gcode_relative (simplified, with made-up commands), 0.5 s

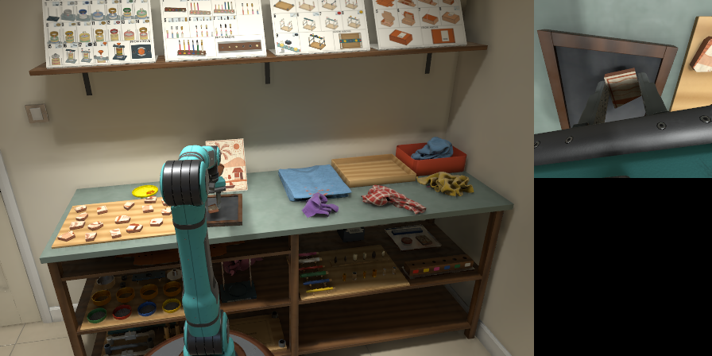R 458 235 69, -1 1 -100, -78 62 2, 41. Base. Camera -784 -725 905, 79 45 -42, 48 -88 -3

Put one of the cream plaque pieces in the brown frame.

G91 G1 X24.1 Y-55.4 Z-13.2 A-0.1 B0.1 C-15.4 S34.7
